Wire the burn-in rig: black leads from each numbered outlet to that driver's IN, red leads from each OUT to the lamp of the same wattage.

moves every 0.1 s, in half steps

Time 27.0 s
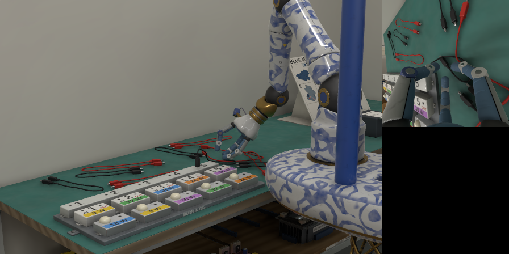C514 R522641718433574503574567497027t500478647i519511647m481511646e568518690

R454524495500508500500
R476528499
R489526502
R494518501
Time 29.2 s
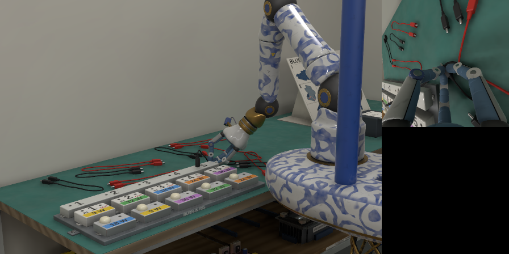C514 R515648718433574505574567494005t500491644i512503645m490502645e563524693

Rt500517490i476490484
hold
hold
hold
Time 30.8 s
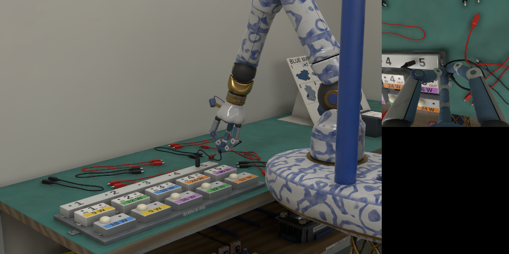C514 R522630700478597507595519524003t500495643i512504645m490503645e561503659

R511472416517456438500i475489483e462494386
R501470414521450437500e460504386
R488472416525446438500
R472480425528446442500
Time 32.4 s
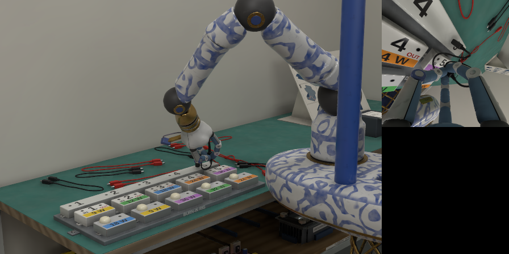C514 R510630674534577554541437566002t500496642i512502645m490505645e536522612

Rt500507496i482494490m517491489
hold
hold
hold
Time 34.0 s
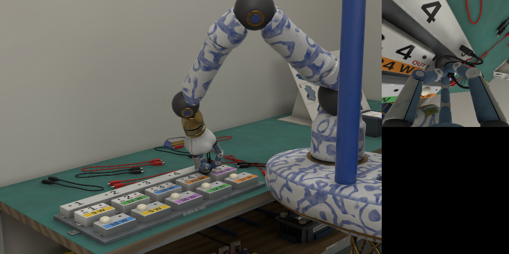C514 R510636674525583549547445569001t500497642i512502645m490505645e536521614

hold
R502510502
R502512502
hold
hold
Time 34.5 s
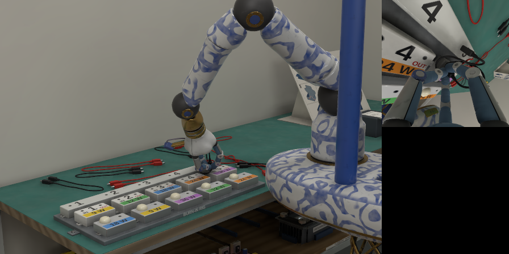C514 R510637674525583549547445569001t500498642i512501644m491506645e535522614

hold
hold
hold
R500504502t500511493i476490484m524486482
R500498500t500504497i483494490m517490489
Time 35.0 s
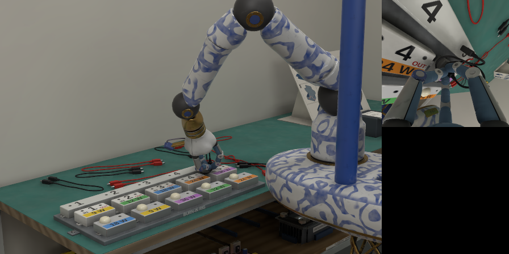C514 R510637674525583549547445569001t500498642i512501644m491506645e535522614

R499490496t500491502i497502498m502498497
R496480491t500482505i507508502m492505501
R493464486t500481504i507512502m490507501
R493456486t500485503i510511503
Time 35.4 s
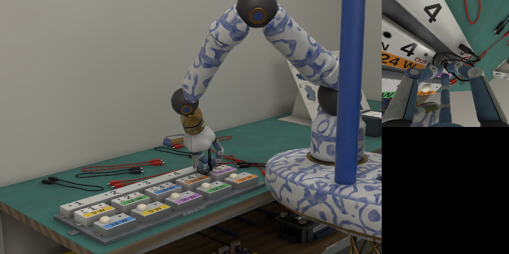C514 R509633673525584549547445569018t500483646i516506645m486508645e538519614

R504446491500502500500t500495501i504506501m495503501
R523440498498506502500i501502500
R560456518487520512500t500501500i499500500
R590480540475536522500
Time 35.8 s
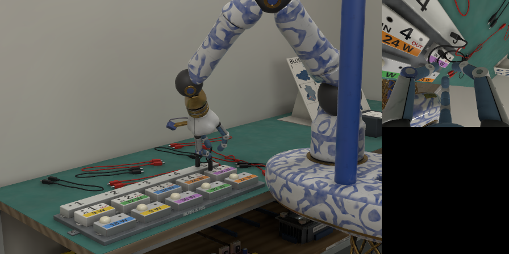C514 R515622672525587544554450568029t500477647i520512646m481511646e548509618

R607498554469546524500
R615510558465552522500
R613522557466552518500
R613528557467552514500
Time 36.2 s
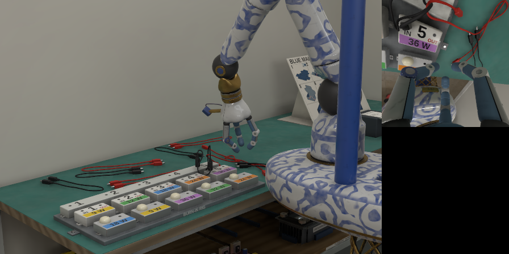C514 R538625683520597512582477552029t500478647i519511647m481511646e560501637

R604532553469546510500
R592536549472542507500
R574540539479530502500
R556540527487518502500
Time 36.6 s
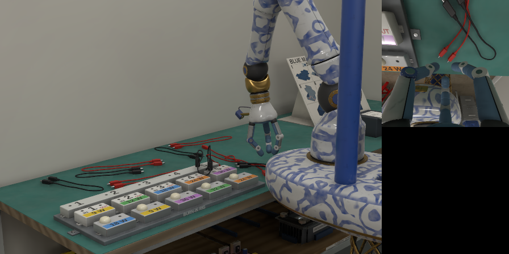C514 R557632693515598487595490529029t500478647i519511647m481511646e558504655

R533538517
R516530509
R505520503
hold
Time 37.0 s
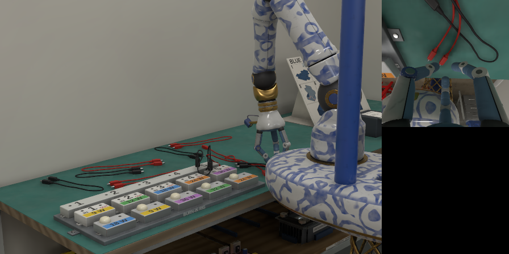C514 R562638695514598485596491526029t500478647i519511647m481511646e555508663

R500502500
R500500500
hold
hold
R501520496498500500500
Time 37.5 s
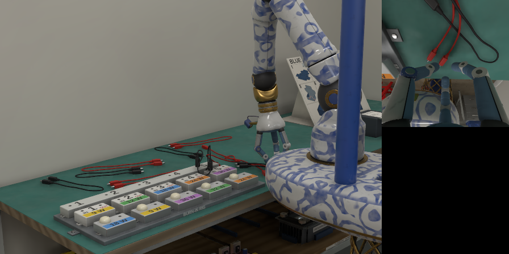C514 R562639695514598485596490526029t500478647i519511647m481511646e555508663

R499538494
R499536496
R500524498
R500514498
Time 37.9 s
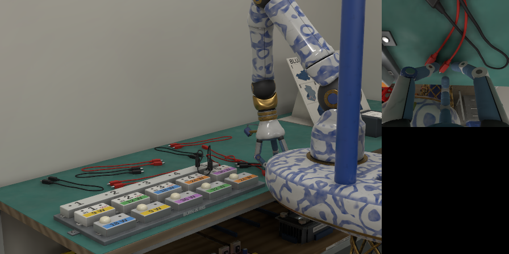C514 R562646694514598484596490526028t500478646i519511647m481511646e551512668

R500510502
hold
hold
R500504500t500501501i499499501m502499500
R500506500t500504500i497497500m504498500
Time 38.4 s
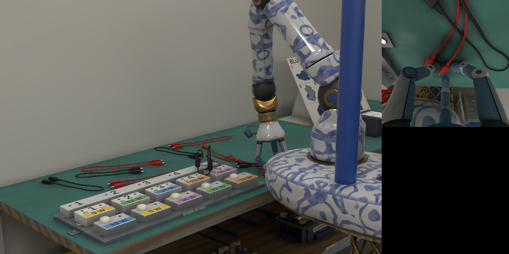C514 R562647694514598484596490526026t500479646i518512646m481511646e551513668

hold
R500508498500500498500t500504500i497497500m504498500
Rt500504501i497497501m504497500
Rm504497500
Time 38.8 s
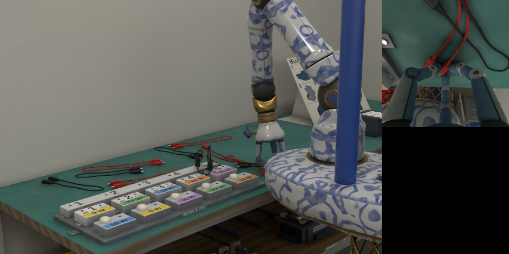C514 R561647694514598485596490526018t500483647i514509647m485509647e551513668

Rt500499501i497497501m500499500
R504506499t500502499i498498499m504498498
R504502499t500507496i492495495m510494494
R504494499t500513494i487492492m515491491
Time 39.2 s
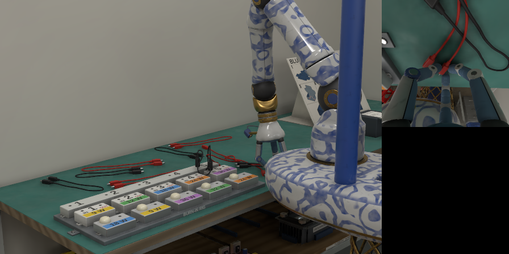C514 R562647694514598485596490526012t500483646i510508645m490507645e551513668

R502480500t500514493i487491491m513491492
R502470502500494500500t500512495i493493495m505494497
R509472516500466500500t500510496i497494497m499495500
R518482530500438498500i498493497m498494500
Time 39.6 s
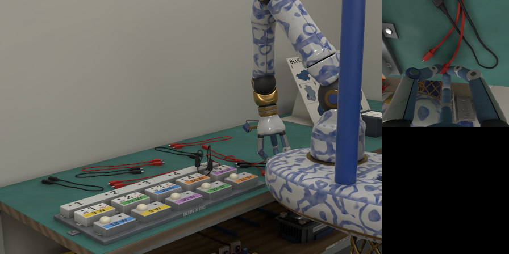C514 R563641697516598487590490541008t500484646i508507644m494507644e553510665

R523492537500424498500t500511495i497492497m499493499
R523496537500420500500t500512494i495490496m501492498
R521498537500420500500t500514493i494489495m503491497
R523500537500420500500t500515492i494489494m503491496
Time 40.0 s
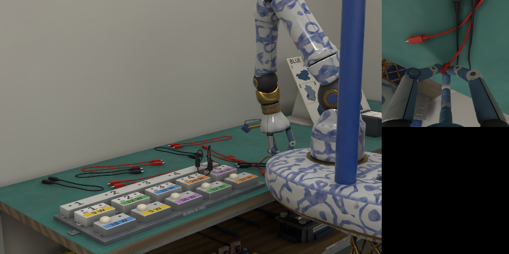C514 R568641705521598498552490585007t500484646i508507644m493506644e556509667

R523500537502420500500t500514493
R523502537502420500500i495489494m502491497
R524510535500420500500
R524518535500426500500
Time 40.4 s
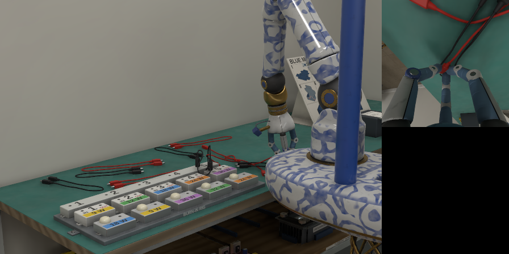C514 R573642713518598510496490599007t500484646i508507644m493506644e562508671

R516522524500452500500i496488495m501490498
R505522507
R498518500t500512493i498490496m498492499
R500512498t500511495i500492498m496494500
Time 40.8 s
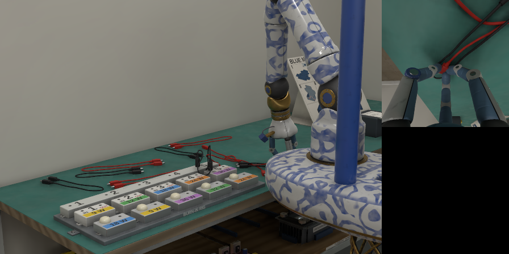C514 R574646715517598513482491598007t500483646i508506644m494505644e563510676

R500506498
Ri492494495m506494496
R502504500t500513494i490493493m508493494
Ri489492492m509492493
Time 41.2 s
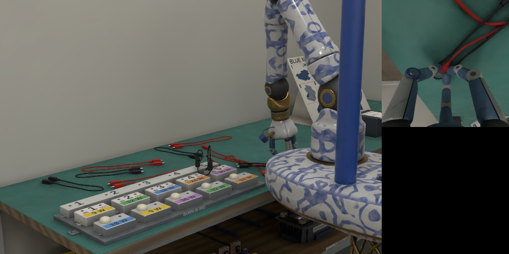C514 R574647715517598513482490598007t500484646i508507644m495506643e563510676

Rt500513494m508492494
R500502500t500509496i495495496m503495497
R498498500t500500499i505500500m493501501
R498488500t500494500i511504502m487505503
R496476497t500493501i512504503m485505504
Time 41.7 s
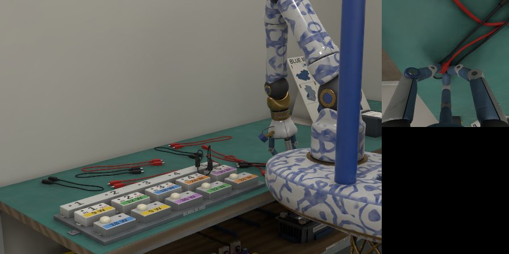C514 R574646715517598513482490598013t500482646i511508644m490508644e563510675

R497462495t500494501i511504503m488505503
R495452495500502502500t500497500i505502501m495502501
R495438497500514508500t500499500i501501500
R494428501501532516500t500501500
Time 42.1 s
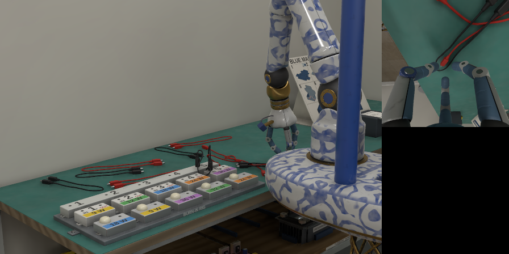C514 R573636714515598512486490598031t500477646i520511647m480512647e569503667

R495426507498554528500m501500500
R491432513494570540500
R491442516489578543500
R490452518485580544500
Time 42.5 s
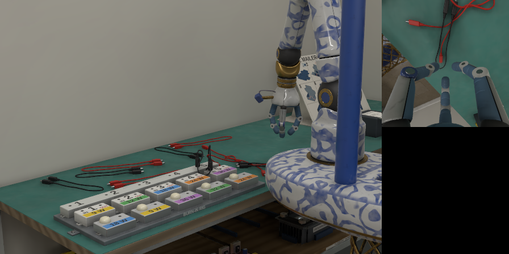C514 R570621716494600506535496594030t500478647i520512647m480512647e583497659

R492462521480578541500
R494466521474576540500
R495468517473568533500
R496470511476554528500
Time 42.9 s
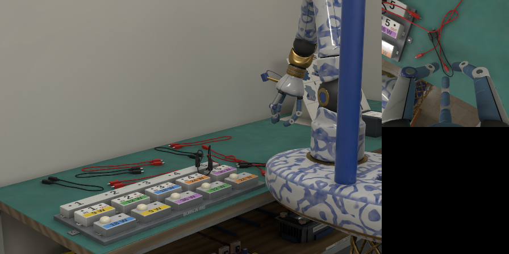C514 R568613720468595500576526559030t500478647i520512647m480512647e586498661

R499482506484530517500
hold
hold
hold
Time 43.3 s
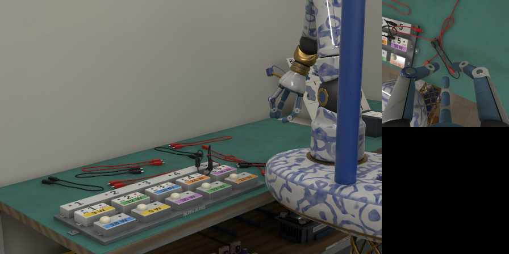C514 R567611721461592498581536546030t500478647i520512647m480512647e587498662

B500501500
B499507499
B498518498
B497530497
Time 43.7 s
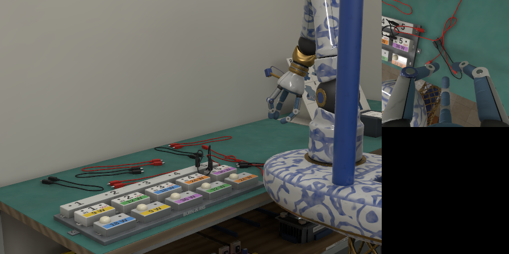C514 R565611717461592498581536546030t500478647i520512647m480512647e585498660

B497538496
B497540495
B497537496
B497529497
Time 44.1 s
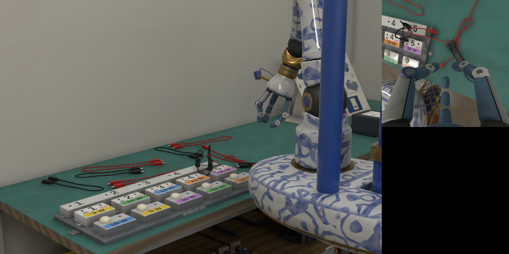C514 R555611705461592499582535545030t500478647i520512647m480512647e575498648

B498517498
hold
hold
hold
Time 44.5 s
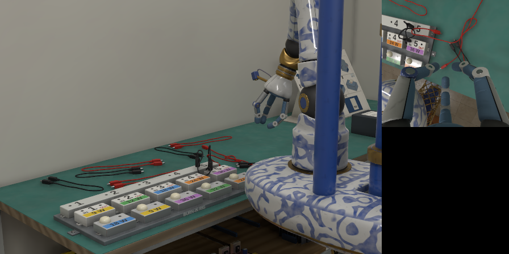C514 R554611703461592499582535545030t500478647i520512647m480512647e572498645

hold
hold
hold
R504494501499510504500t500501500i499499500m501499500
R508494500498522508500t500504498i495497498m505497498
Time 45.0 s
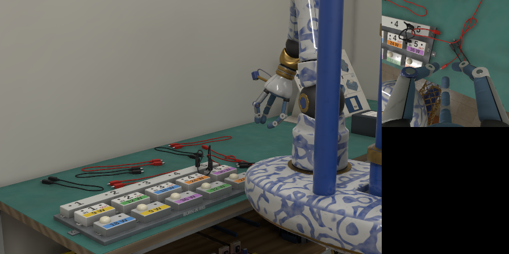C514 R554611703460592500583536543029t500478647i520512647m481512647e573498644

R506528501495542515500t500502500i498499500m502499500
R498570502491560525500t500502499i497498499m503498499
R491594504487568532500t500506498i492495497m507495497
R491600506487568534500t500501500i499499500m501499500
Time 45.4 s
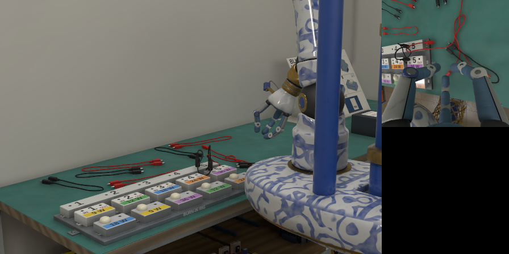C514 R553622704448584512585552507020t500482645i515509645m485509645e573501654

R488590508487558532500t500504499i494497498m506497498
R486574509489546526500t500497502i504502502m496502502
R484552509492530519500
R484534509496518511500
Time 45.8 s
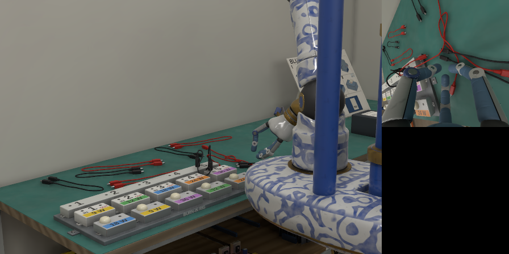C514 R550638706439575524571566474019t500482646i515508646m485508646e575513672

R489518506
R495508503
hold
hold
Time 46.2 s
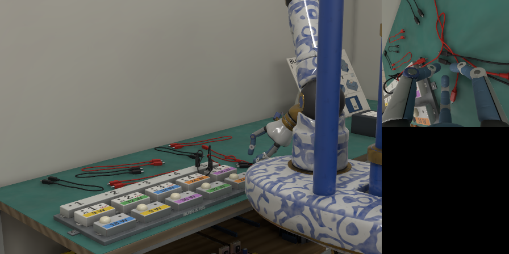C514 R548641707438574526569567471022t500481647i517509646m483509646e574515675

hold
R478506510500504500500
R457514520500508500500
R460522516
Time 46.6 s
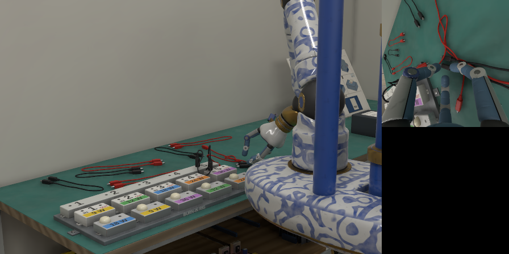C514 R543643710439574528568567469022t500481647i517509646m483509646e572516676

R478526506
R494524501
R498518500
R496510501
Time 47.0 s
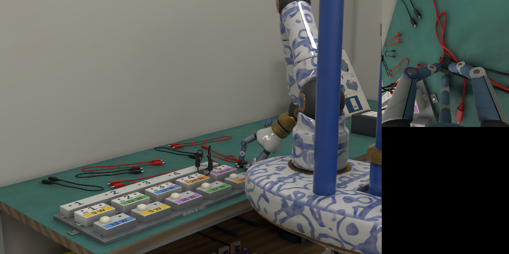C514 R541647710440574528568567469020t500481647i516507645m483508646e570520680

R491506502i501503502
R491504502i502504502m499502501
Rm499503502
Ri503504502
Ri504505502m498504502
Rt500503500i500502502m501502502
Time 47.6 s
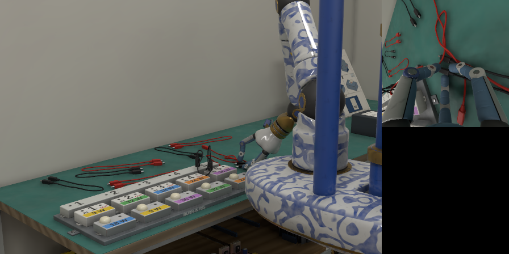C514 R540647710440575528568567469020t500481647i515508646m485507646e569521680

R498506502t500505500i498500501m503500501
R498510502t500505500i497499501m504499501
Rt500505500i497499501m504499501
Rt500505500i501503501m500503501
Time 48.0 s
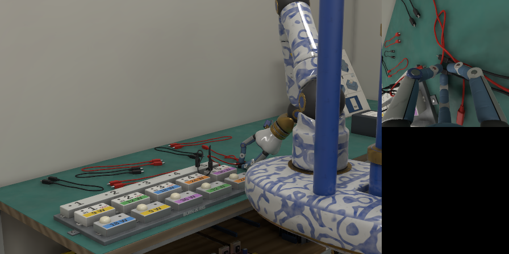C514 R541648710440574528568567469012t500486647i513504646m487504646e569521681

R496506501t500506500
Rt500507499
Rt500505497i496501499m506501498
Rt500508495i492498497m510498496
Rt500508496
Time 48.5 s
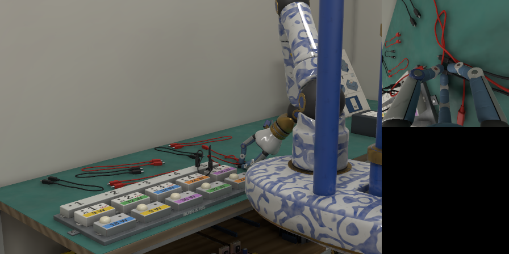C514 R540648710439574528568567469010t500488647i513505645m488504646e569521681

Rt500509496i491498497m510497496
Rt500509496i490497497m511497496
Rt500510496i489497496m512496495
Rt500511495i488496495m513496494
Rt500511494i487496494m514495493
Rt500512494i486495493m515495492
Rt500513493i485494492m516494491
Rt500514493i484494492m517493491
Ri483493491m518493490
Rt500515492i482493490m519492489
Rt500516491i481492489m520492488
Ri480492488m521491487
Rt500517490i479491487m522491486
Rt500518490m523490486
Rt500518489i478490485m524490484
Rt500519489i477490485m525489484
Ri476489484m525489483
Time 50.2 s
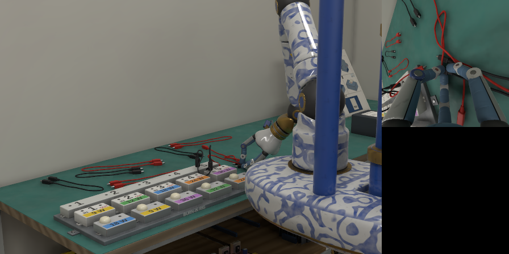C514 R540648710439574528567567469007t500490646i512504645m488504646e569522681

R498504500t500520488i475489483m526488482
R498500498m527488481
R501496494
R502496488m526488481
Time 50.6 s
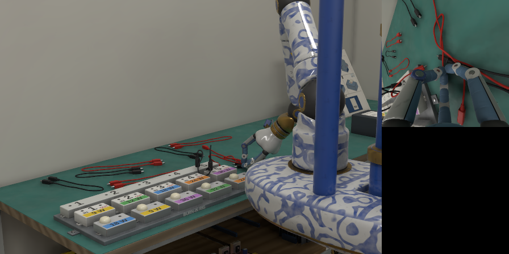C514 R541647710439574528567567469002t500495644i510501644m488503646e569521680

R503496484m527488481
R505498483
R505500487
hold
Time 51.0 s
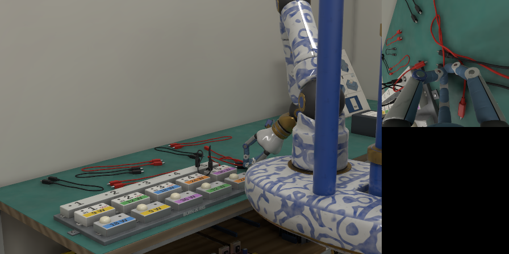C514 R541646707439574528568567469000t500497643i511500644m491502645e570520679

R503502496
hold
R500502498
hold
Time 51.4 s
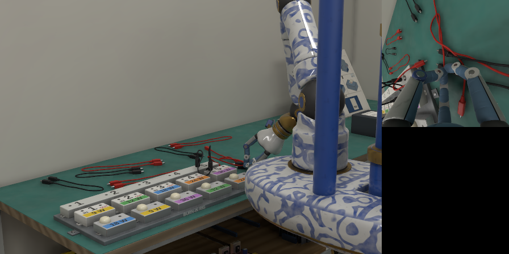C514 R542646706439574528568567469000t500497643i511500644m490501645e570520679

hold
hold
R500498500t500511493i479492486m523491485
R500496500500498500500t500501498i488497493m512497492
